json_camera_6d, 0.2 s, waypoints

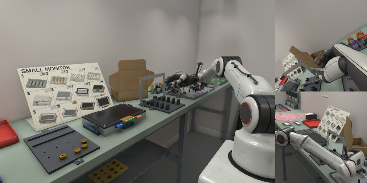R 227 -60 1159, -76 36 -54, -63 -17 76, 19, tips 22 46 177, 33 87 178, 9 87 178, -14 57 93, -30 55 84. Base. Camera 339, -2 -97 -25
{"arm": {"position": [0.227, -0.060, 1.159], "rotation": [-0.182, -0.916, -0.356, -0.628, -0.170, 0.759], "gripper": 0.019, "thumb": [0.022, 0.046, 0.177], "index": [0.033, 0.087, 0.178], "middle": [0.009, 0.087, 0.178], "ring": [-0.014, 0.057, 0.093], "little": [-0.030, 0.055, 0.084]}, "base": [0.000, 0.000, 0.000]}

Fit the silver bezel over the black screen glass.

{"arm": {"position": [0.205, -0.050, 1.143], "rotation": [-0.182, -0.917, -0.356, -0.628, -0.170, 0.759], "gripper": 0.019, "thumb": [0.022, 0.048, 0.177], "index": [0.033, 0.087, 0.178], "middle": [0.009, 0.086, 0.178], "ring": [-0.014, 0.058, 0.093], "little": [-0.030, 0.055, 0.085]}, "base": [0.000, 0.000, 0.000]}
